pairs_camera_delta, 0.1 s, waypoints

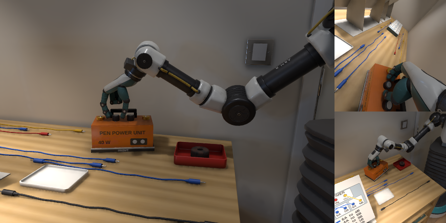R -169 9 820, -3 97 24, -97 -9 25, 33, tips 15 23 124, 23 70 126, 6 71 125, -10 40 66, -22 39 59. Base. Camera 1138, 3 -97 -23

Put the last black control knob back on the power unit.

position x=+1 y=-20 z=-6 rotation rx=+0.0 ry=-0.7 rz=-0.2 thumb thumb_x=+0 thumb_y=+0 thumb_z=+0 index index_x=+0 index_y=+0 index_z=+0 middle middle_x=+0 middle_y=+0 middle_z=+0 ring ring_x=+0 ring_y=+0 ring_z=+0 little little_x=+0 little_y=+0 little_z=+0 | base forward=+0 left=-1 turn_left=+0.0
